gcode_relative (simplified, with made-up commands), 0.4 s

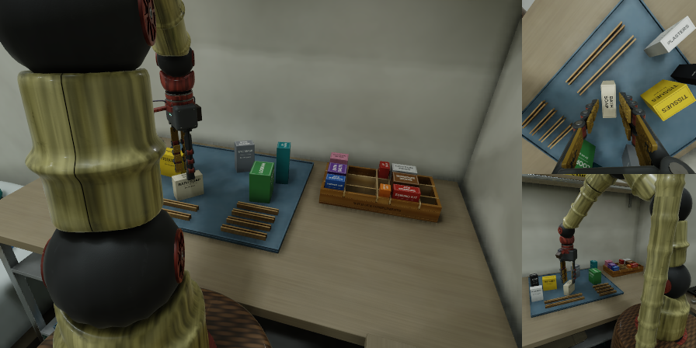R 558 99 92, 0 0 -100, 82 58 0, 42. Base. Camera -209 -159 515, 87 7 -49, 9 -100 1

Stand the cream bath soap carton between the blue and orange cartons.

G91 G1 X0.5 Y0.2 Z-14.1 A-0.2 B-0.2 C0.0 S42.4
